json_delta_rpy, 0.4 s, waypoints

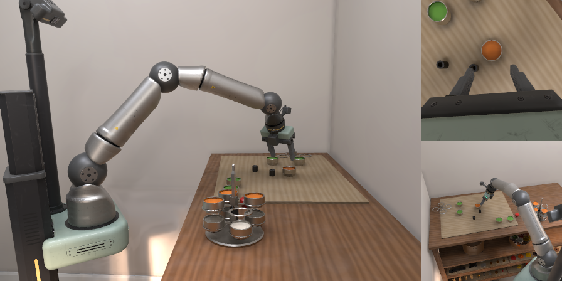R 714 -110 100, 40 19 -90, 43 -91 0, 68. Base. Camera -73 -1094 406, 44 88 -19, 89 -45 -3

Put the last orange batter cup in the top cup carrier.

{"arm": {"position": {"x": 36.7, "y": 16.1, "z": -5.3}, "rotation": {"roll": -0.5, "pitch": 0.9, "yaw": 2.4}}, "base": {"forward": -0.3, "left": -0.4, "turn_left": 0.0}}
